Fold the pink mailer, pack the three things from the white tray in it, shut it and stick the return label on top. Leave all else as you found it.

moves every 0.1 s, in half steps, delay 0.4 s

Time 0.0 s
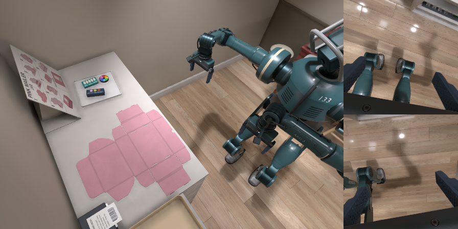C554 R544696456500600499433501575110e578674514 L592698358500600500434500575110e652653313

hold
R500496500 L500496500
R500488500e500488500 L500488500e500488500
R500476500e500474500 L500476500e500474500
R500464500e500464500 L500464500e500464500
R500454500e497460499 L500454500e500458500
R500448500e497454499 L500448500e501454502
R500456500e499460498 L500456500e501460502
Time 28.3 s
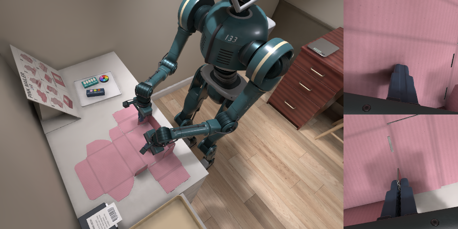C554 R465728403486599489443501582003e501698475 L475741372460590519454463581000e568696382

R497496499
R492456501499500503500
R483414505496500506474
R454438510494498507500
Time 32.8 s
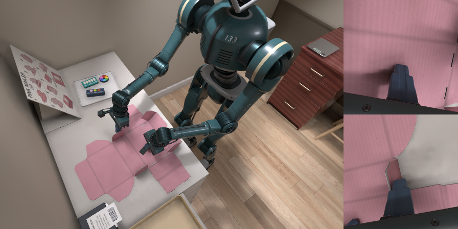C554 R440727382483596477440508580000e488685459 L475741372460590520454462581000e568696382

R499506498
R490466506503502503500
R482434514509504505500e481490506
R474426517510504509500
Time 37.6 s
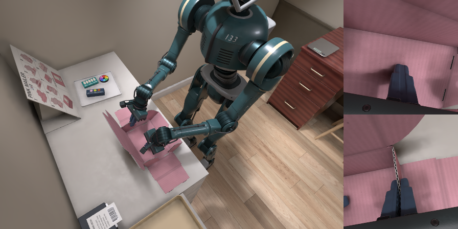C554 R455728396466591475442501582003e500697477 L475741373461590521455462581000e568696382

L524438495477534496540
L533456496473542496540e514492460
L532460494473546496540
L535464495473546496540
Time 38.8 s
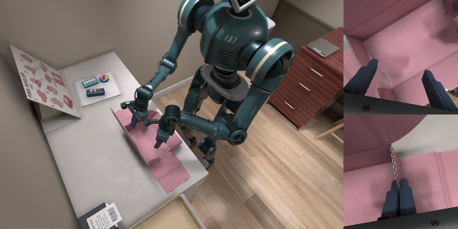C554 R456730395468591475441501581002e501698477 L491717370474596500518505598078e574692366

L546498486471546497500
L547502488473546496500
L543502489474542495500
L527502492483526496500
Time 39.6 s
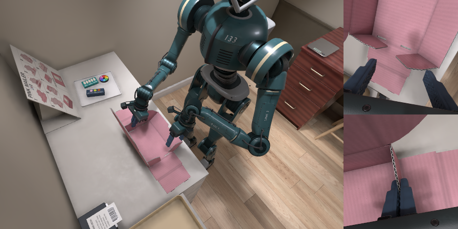C554 R456730395468591475441501581002e501698477 L510714365470593478574537557078e592685350

hold
hold
L499502496
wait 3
L495526504500502500500
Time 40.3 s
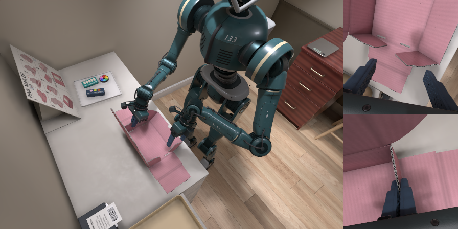C554 R456730395468591475441501581002e501698477 L510714365470593478574537555078e593685349

L491544506502504499500
L478536494504504494500
L465516477508502488500
L460508471511500485500
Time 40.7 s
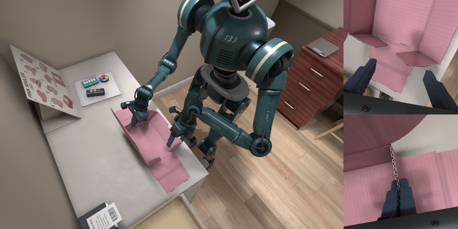C554 R456730395468591475441501581002e501698477 L510714365470593478574538555078e593685349

L463514472513500484500
L466520475512500482500
L468522474512500482500
L469526476513500484500
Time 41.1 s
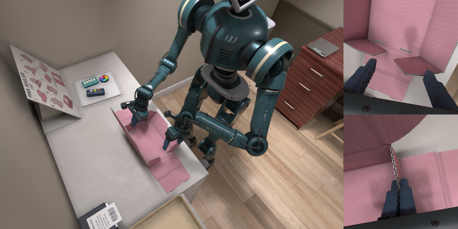C554 R456730395468591475441501581002e501698477 L505720363475595482578530555078e589685350

L472528479513500484500
L481528486511500485500
L491526493510500487500
L495524498505498491500
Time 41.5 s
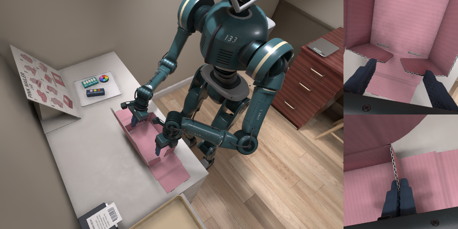C554 R456730395468591475441501581002e501698477 L498722358489599492581514557078e578682350

R503518501507498495520 L496524501501498497500
L495524504
R499502498 L497526508502500499491
R504472505502500499500
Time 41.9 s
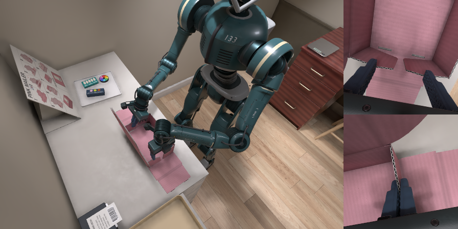C554 R456730395468591475441501581002e501698477 L495724356499600500582501558077e569680351

R507446512502502499500e489496504
R507436519501504497500
R500440526500504496540
R477466556500502489540 L503524501
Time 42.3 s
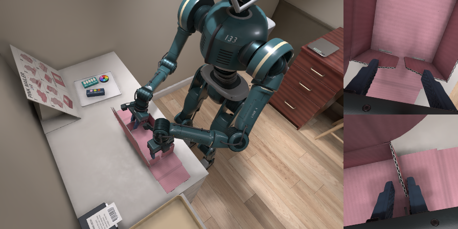C554 R457731396470593477440500580022e501698477 L493725357498600499581502558068e568680352

R455492587502500484540 L503528501
R445514595503500481534
R447528588503500481500
R458544566503500486500
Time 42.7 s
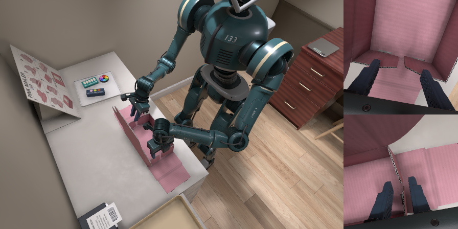C554 R458718401471593478442501581031e498697478 L493725357498600499581502558068e568680352

R465556546503500490500
R476566527503500492500
R483570516
R490562506502500499500
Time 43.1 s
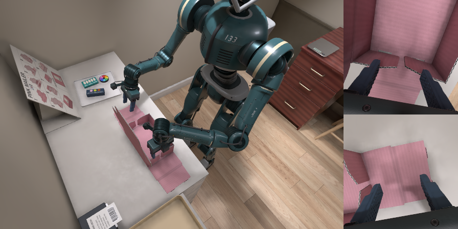C554 R447721421483596479442508581067e495697490 L493725357498600499581502558067e568680352

R493552503502500499500
R497532499
hold
R499508498
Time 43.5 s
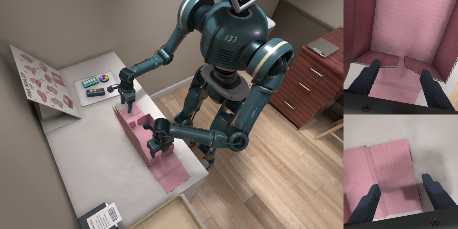C554 R443735426488597480443509581070e495697495 L493725357498600499581502558067e568680352

hold
R501508497
R508506488
R515506479
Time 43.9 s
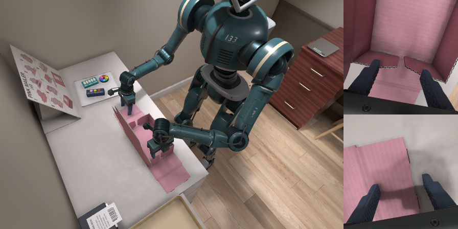C554 R442739427487597481443508581069e496697495 L493725357498600499581502558067e568680352

R518506476
R513504480
R509496486497500499500
R503486490496500500488
R500478496496500500500
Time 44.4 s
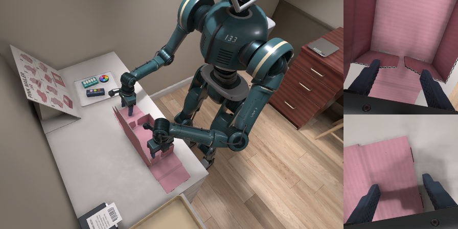C554 R444739425487597482443507582071e496698495 L493725357498600499581502558067e568680352

R499470496497500499475
R503464490
R504460488497500499479
R509462484
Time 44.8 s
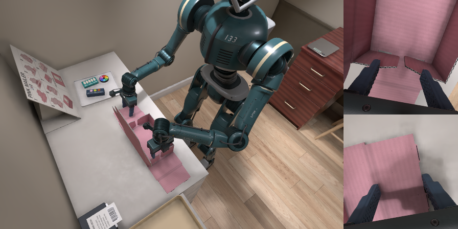C554 R444737424486597481443508582065e497698494 L493725357498600499581502558067e568680352

R512464476497498499481
R516470470
R522478463497500499491
R521496466501500504500
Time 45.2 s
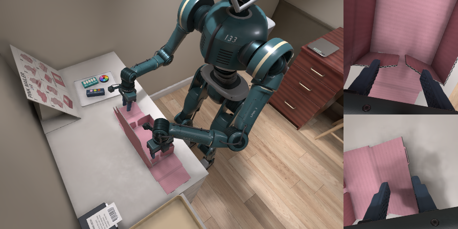C554 R444729425486597481443507582033e495697494 L493725357498600499581502558067e568680352

R519514467505500507500
R514532475506500509500
R506536487504500509486
R501522497
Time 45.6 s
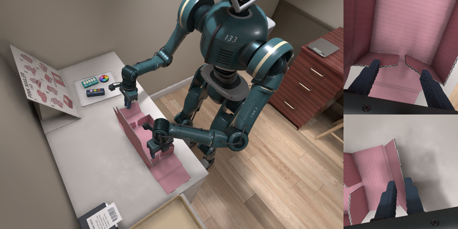C554 R448723420485597481443507582015e494697490 L493725357498600499581502558067e568680352

R501510497
hold
R497506503503500501500
R500490500502500506500
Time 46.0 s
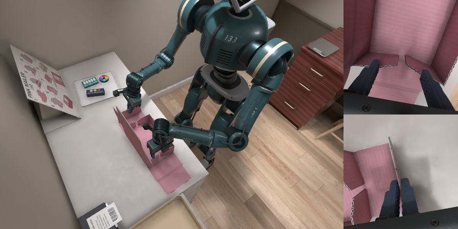C554 R450727416478596485443500582004e496698488 L493725357498600499581502558067e568680352

R503468492502500510500
R510444477501500523500 L506526500500500496500
R521434460499498535500
R534440444500494539500
R542454434504494537500
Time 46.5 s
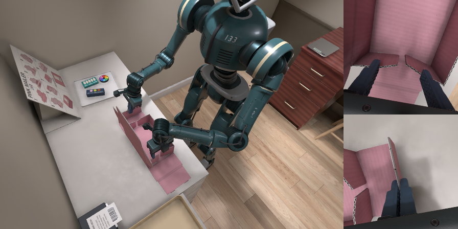C554 R451727416478596484442500582002e496698488 L493725357498600500581502558067e568680352

R551476424507492538500
R551494424508488536500
R536506445504490520500
R516512474497496503517
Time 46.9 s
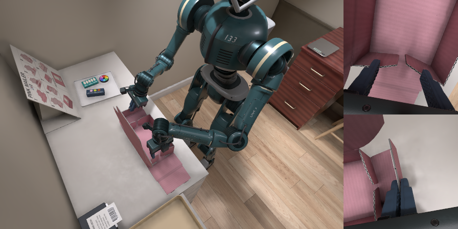C554 R455715410459591489444485581003e496697482 L493725357499600499581502558067e568680352

hold
hold
R497504497497498497500
R497496499497498497500
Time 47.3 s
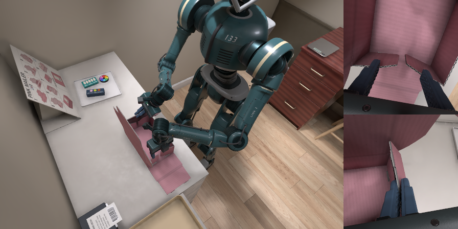C554 R463709397437578495448463577005e498695470 L493725357499600499581502558067e567680352

R490472508493500488500
R478448521486504475540
R457462543479504469500
R437492564475502469500e481508570
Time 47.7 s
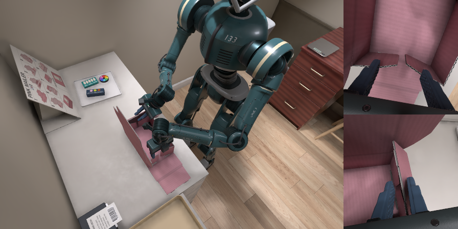C554 R464711396438578493446465577022e499696471 L493725357499600499581502558067e568680352

R425510577470500469500
R422516580470500467500
R425520577470500469500
R432528572474502472500
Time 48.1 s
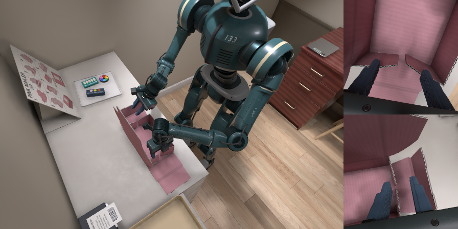C554 R460703402450585485443481580035e497696474 L493725357499600499581502558067e568680352

R451556550480502478500
R472576526487500484500
R488556509493500492500
R496522501
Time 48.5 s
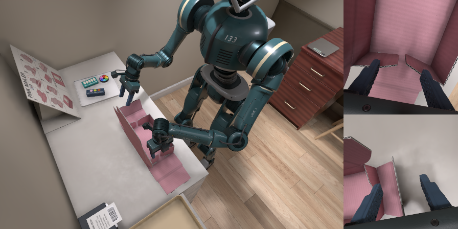C554 R444706419471589465442513580062e495697492 L493725357499600499581502558067e568680352

hold
R499502498502500499500
hold
hold
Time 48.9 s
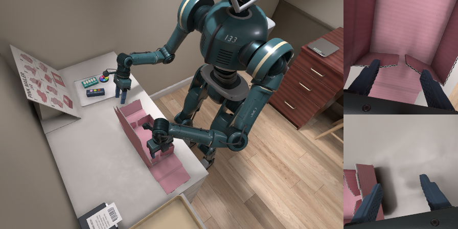C554 R437717426482587454445529578062e498698499 L493725357499600499581501558067e568680352

R520506464482500488505
R543512429464500474500
R553514417457500468500
R552514419457500468500
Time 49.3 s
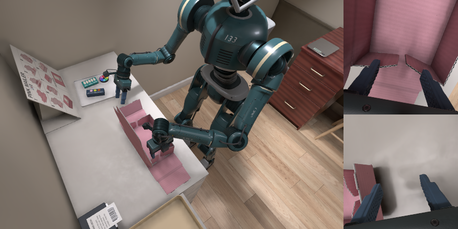C554 R437717426482587455445529578062e498698500 L493725357499600499581502558067e568680352

R550516424465498471500
R548518431472496472500e531506460
R541514441471496475500
R533510453475498480500
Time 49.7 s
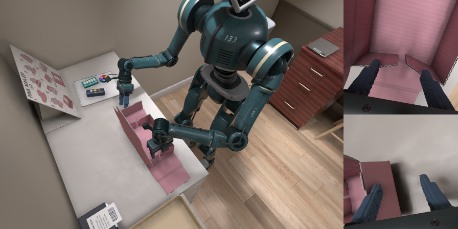C554 R444719415495577437451553569064e503700494 L493725357499600499581501558067e568680352

R529508460508498503500
R528506461538498526500
R521504466547500537500
R515508473544502536500
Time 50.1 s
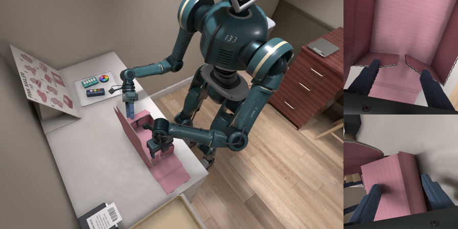C554 R454721400511558419463578551067e510702486 L493725357499600499581502558067e568680352

R508512482543502537500
R503516490543502537495
R499518496538500530500
R499520498530498522493
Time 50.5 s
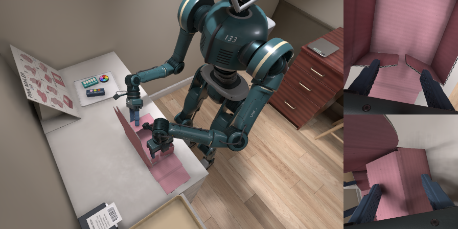C554 R460722392503572431455563563067e511702482 L493725357499600499581502558067e568680352

R496524501536498525500
R496528501539500528490
R493528505523500521500
R495530504502498510490
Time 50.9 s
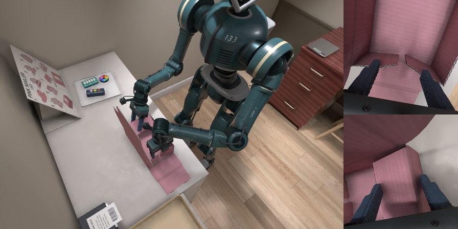C554 R461725391481588455445528578062e509700476 L493725357499600499581502558067e568680352

R494532507495498504500
R498528505493498503490
R495520509493500505500
R496514506495500504490
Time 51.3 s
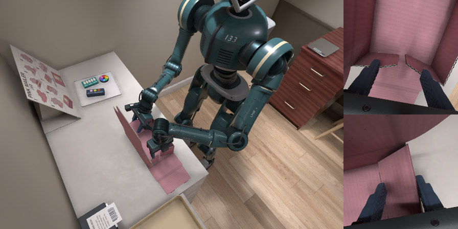C554 R460729391465590476443499582048e507699472 L493725357499600499581502558067e568680352

R494514511499500503490
R494514511501500502490
R493512509503500501490
R496508506502500499490
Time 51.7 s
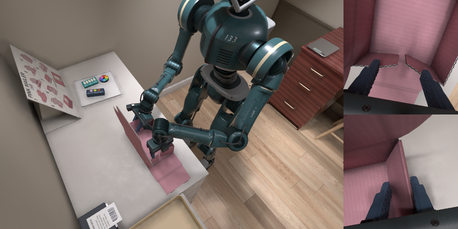C554 R459732393460587471442500581032e509700477 L493725357499600499581502558067e568680352

R498508505504500499491
R499506503504500499492
R499506503
hold
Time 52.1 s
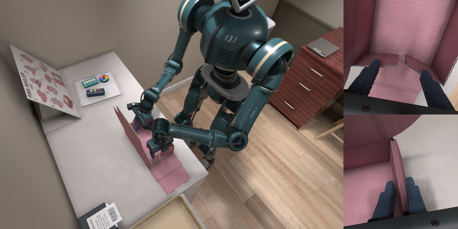C554 R458733394459586470442501581019e509701480 L493725357499600499581502558067e568680352

hold
R498522501503500501496
R496538500
R495554498504500499497
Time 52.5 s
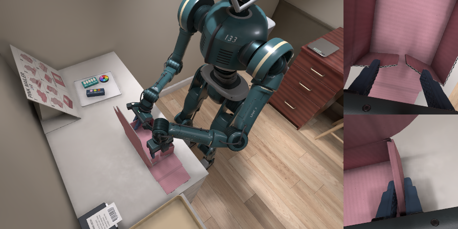C554 R458734395459586470442501581013e509701480 L493725357499600499582502558067e568680352

R497560497 L506520500500500500500
R497552499 L504488500492498512500
R496546501504500499497 L504458499484494524503
R496544500503500501500 L506456487489476522500
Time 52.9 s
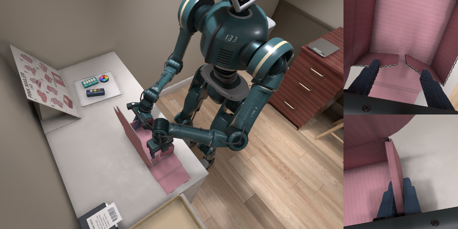C554 R457735395458585469442501582010e509701480 L493725357499600499581502558067e567680352

R496540500 L510482477501456514500
R497524499 L512500470510446509500
R496506501 L513506469514442507500
R489502504501502502500 L514504471514442507500
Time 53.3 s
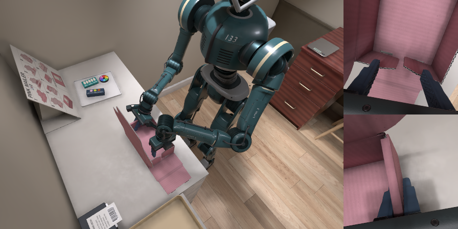C554 R457737395460587470442501581009e509701480 L494721357489599493580513559070e572681351

R480502510501504502500 L518502474512442508500
R475502512501506504500 L518502474512444508500
R475502512 L518504474512442508500
R481508507 L517504472512442508500
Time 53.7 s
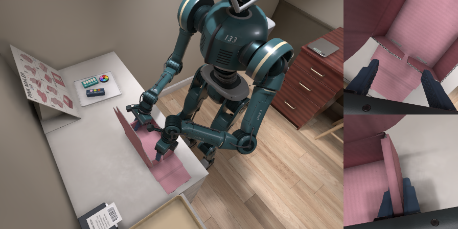C554 R457737395460587471442501581009e509701480 L497718352484598493551515585071e578683351

R491512504 L518504474512442508500e517520521
R494514502 L517506472512444508500
L515510473511446506500
L514518471510452504500
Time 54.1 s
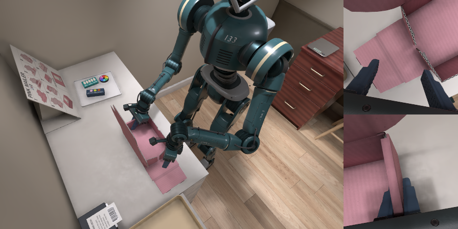C554 R453737397460587472444501583009e508701480 L500719346481598494510508599071e583687353

L512530470510460504500
L508544467508470503500
L505556468504480500500
L503566469504488499500
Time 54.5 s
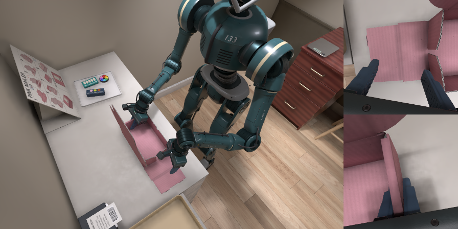C554 R453737397460587472444501583009e507701480 L504720340477597494468498595071e586690357

L502570471
L500564478501500497500
L500552489
L499530496500500500500
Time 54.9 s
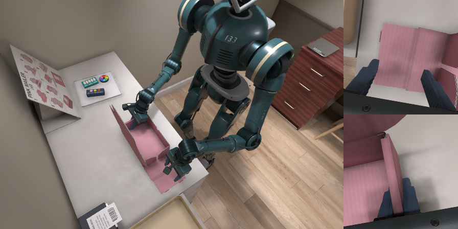C554 R453737397460587472444501583009e507701480 L506728333477597495447492584071e588692360

hold
hold
L496508506
L492504512
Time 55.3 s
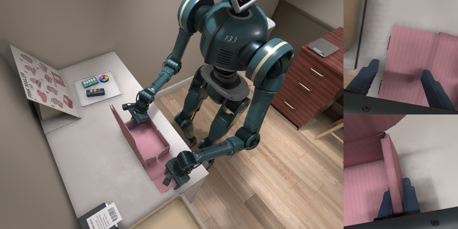C554 R453737397460587472444501583009e507701480 L507741329478597496445491583071e587693361

L490504517
L488502518
L492496512501500504500
L496486506500500504487
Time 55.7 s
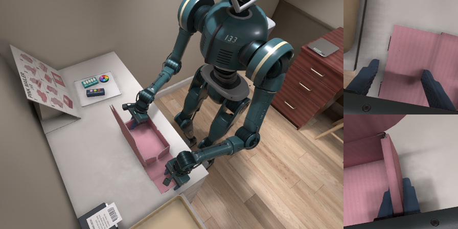C554 R453737397460587472444501583009e507701480 L507741329478597494444493583071e587693361

L498476501
L499470498503500501474
L497464503503500501500
L493462509503500501478
